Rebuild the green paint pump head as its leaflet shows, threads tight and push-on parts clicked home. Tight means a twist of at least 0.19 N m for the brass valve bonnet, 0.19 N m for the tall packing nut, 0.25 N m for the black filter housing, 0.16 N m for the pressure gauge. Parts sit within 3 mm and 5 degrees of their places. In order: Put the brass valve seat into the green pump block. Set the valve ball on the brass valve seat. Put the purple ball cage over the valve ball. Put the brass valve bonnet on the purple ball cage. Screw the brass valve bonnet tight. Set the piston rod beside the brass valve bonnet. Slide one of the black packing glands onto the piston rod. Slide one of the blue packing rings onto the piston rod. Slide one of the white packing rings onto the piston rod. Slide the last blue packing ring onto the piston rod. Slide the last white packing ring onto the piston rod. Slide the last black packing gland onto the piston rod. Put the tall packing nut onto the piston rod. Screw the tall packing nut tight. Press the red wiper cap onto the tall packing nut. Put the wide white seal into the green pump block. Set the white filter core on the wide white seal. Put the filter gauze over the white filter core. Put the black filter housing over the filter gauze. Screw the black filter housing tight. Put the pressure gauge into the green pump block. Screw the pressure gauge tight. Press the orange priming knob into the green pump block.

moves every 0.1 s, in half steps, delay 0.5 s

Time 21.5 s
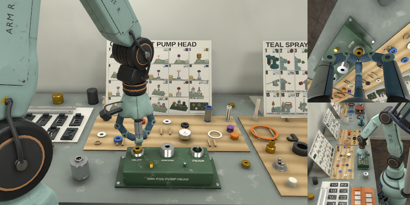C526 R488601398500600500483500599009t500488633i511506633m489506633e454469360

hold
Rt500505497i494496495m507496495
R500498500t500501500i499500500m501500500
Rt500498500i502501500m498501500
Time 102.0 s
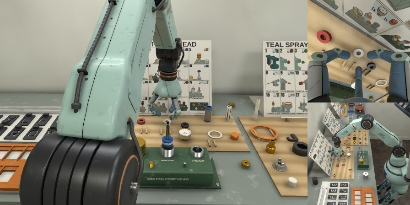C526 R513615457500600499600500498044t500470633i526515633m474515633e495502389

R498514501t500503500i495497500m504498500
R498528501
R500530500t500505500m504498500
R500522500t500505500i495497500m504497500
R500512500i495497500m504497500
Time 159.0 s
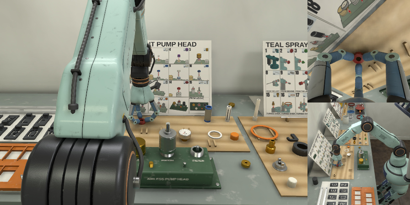C526 R489620457500600500531500405023t500479633i516509633m483509633e483501391

Rt500505498i494497496m507496496
Ri493497496m508496496
Rt500506497m509495495
R501496497i492496495
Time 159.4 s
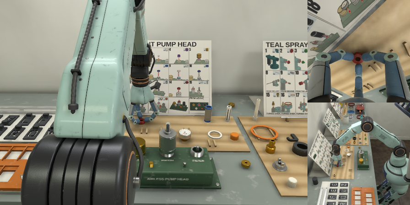C526 R489620457500600500531500405023t500478632i515508633m483510633e483501391

R504476491t500507496i491496494m510494494
R507452480i490495494m511494493
R514438457t500508495i490495493m511493492
R522434434
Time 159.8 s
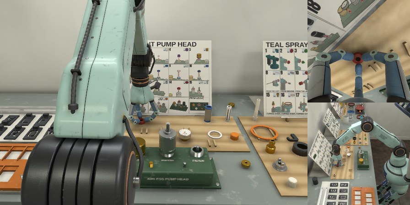C526 R489620457500600500531500405023t500478632i515508633m483510633e483501391

R526436422t500508496i490495494m511494493
R526438418t500509495i489494493m513493492
R526440418i488494492m514492491
R528442417t500510494i487493491m515491490
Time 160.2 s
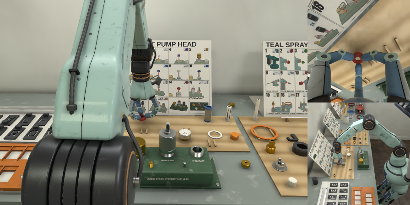C526 R491612452500600500531500405023t500478632i515508632m483510633e484494384

R528442417
R528442417
R528442417
R526442418
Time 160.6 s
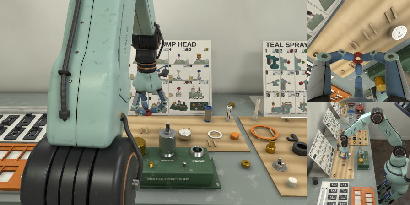C526 R497598435500600501531501405023t500479633i515508633m483510633e485480368

R527444415
R528452417
R523476433
R515500454
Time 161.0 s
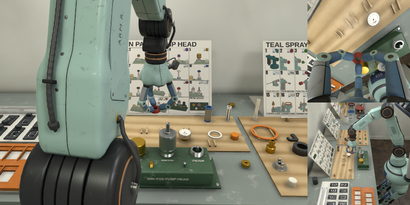C526 R503585416500600501531501405023t500479633i515508633m483510633e484470349

R508508479t500509495i490494494m513493491
R503504494499500498500t500507496i492496495m511494492
hold
hold
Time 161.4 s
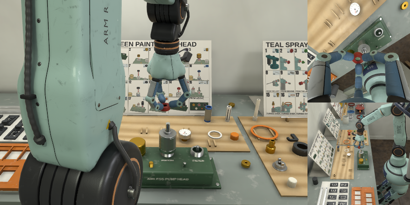C526 R509576400499600501531501405023t500479633i515508632m483510633e480465333

hold
hold
hold
R499516503
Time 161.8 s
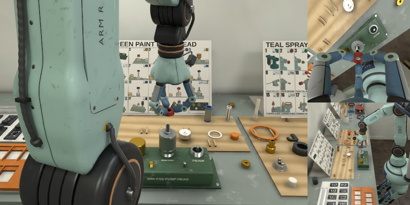C526 R510577397500600501531501405023t500479633i515508633m483510633e480465331

R499534505
R498534504
R498526501
R499520498
R500516500
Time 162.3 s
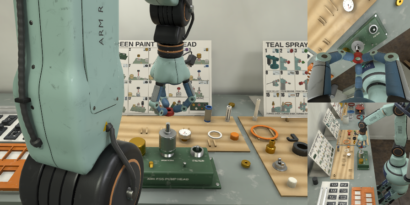C526 R510577397500600501531500405023t500479633i515508633m483510633e480465331

R501522502
R500530500
R500528500
R500522500
